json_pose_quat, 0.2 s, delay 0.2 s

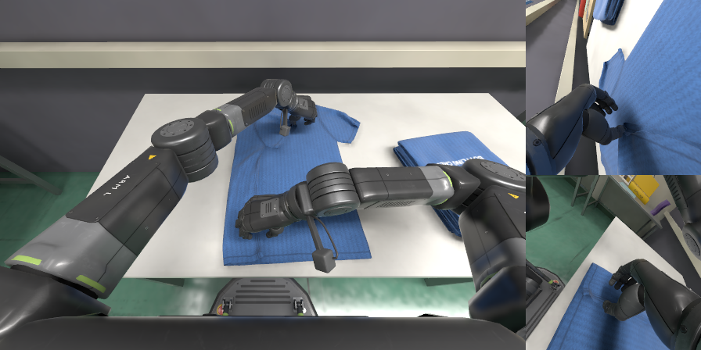R 241 8 76, 0 7 -100, 2 100 7, 32, tips 15 23 124, 21 70 125, 4 70 125, -13 70 121, -28 72 109. L 672 -140 43, 47 0 -88, -7 100 -4, 31, tips 15 -24 124, 21 -70 125, 4 -70 125, -12 -70 121, -28 -73 109. Base. Head 0 52. Camera 103 -1 533, 56 0 -83, 0 -100 0
{"right": {"position": [0.241, 0.008, 0.076], "rotation": [0.002, -0.010, -0.999, -0.035], "gripper": 0.032, "thumb": [0.015, 0.023, 0.124], "index": [0.021, 0.070, 0.125], "middle": [0.004, 0.070, 0.125], "ring": [-0.013, 0.070, 0.121], "little": [-0.028, 0.072, 0.109]}, "left": {"position": [0.672, -0.140, 0.043], "rotation": [0.242, -0.040, 0.969, -0.008], "gripper": 0.031, "thumb": [0.015, -0.024, 0.124], "index": [0.021, -0.070, 0.125], "middle": [0.004, -0.070, 0.125], "ring": [-0.012, -0.070, 0.121], "little": [-0.028, -0.073, 0.109]}, "base": [0.000, 0.000, 0.000], "head": [0.002, 0.906]}

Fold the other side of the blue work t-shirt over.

{"right": {"position": [0.263, 0.000, 0.089], "rotation": [0.001, -0.018, -1.000, -0.016], "gripper": 0.031, "ring": [-0.012, 0.070, 0.121], "little": [-0.027, 0.072, 0.109]}, "left": {"position": [0.667, -0.146, 0.052], "index": [0.021, -0.071, 0.125], "middle": [0.004, -0.071, 0.125], "little": [-0.028, -0.072, 0.110]}, "head": [0.002, 0.905]}
